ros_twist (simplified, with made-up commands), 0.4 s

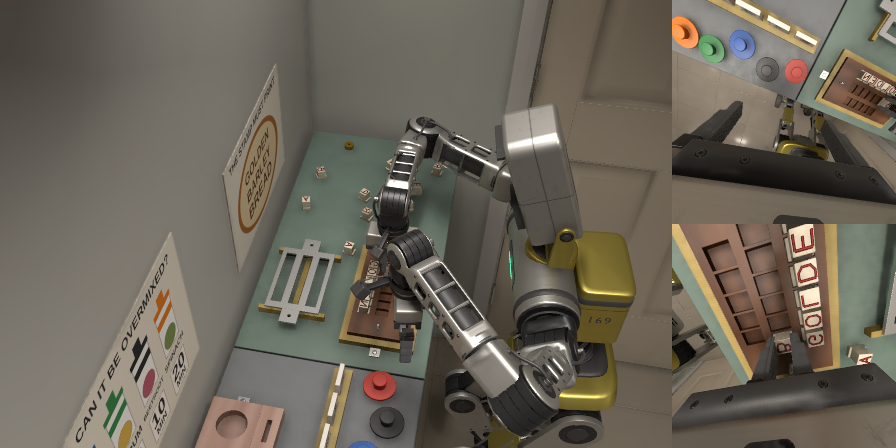R 360 -97 41, 0 0 -100, 99 -12 0, 19. L 325 229 242, 0 0 -100, 7 -100 0, 110. Base. Camera 345 1084 1382, 8 -70 -71, -99 -10 -2

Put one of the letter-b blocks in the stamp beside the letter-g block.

right_twist: {linear: {x: 0.000, y: 0.000, z: -0.006}, angular: {x: 0.00, y: 0.00, z: 0.00}}
right_gripper: {position: 0.030}
left_twist: {linear: {x: 0.000, y: 0.000, z: 0.000}, angular: {x: 0.00, y: 0.00, z: 0.00}}
left_gripper: {position: 0.110}
cmd_vel: {linear: {x: 0.000, y: 0.000}, angular: {z: 0.000}}
